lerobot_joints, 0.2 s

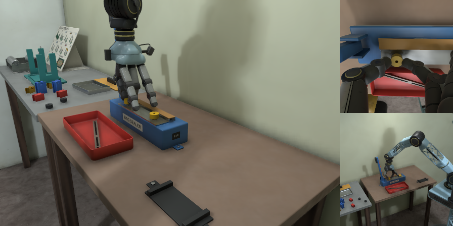R joints -30 44 -20 93 19 46 111, 756 198 98, 0 0 -100, -33 -94 -1, 21, tips 0 -22 175, 30 113 166, 0 22 177, -30 113 167. Torso joints 530. Camera 171 -388 355, 76 54 -36, 58 -81 1
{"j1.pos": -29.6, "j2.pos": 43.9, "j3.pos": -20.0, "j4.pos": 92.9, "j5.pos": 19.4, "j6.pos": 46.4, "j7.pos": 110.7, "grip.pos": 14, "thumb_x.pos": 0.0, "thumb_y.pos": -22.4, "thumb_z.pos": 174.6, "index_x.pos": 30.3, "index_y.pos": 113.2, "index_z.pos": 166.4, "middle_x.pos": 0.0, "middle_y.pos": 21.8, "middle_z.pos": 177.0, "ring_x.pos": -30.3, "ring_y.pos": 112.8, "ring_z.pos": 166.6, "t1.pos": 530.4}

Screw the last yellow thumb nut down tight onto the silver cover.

{"j1.pos": -33.4, "j2.pos": 45.2, "j3.pos": -25.4, "j4.pos": 92.5, "j5.pos": 24.1, "j6.pos": 48.1, "j7.pos": 130.6, "grip.pos": 4, "thumb_x.pos": 0.0, "thumb_y.pos": -12.4, "thumb_z.pos": 170.8, "index_x.pos": 30.3, "index_y.pos": 105.2, "index_z.pos": 171.4, "middle_x.pos": 0.0, "middle_y.pos": 3.5, "middle_z.pos": 170.0, "ring_x.pos": -30.3, "ring_y.pos": 104.8, "ring_z.pos": 171.6, "t1.pos": 530.0}
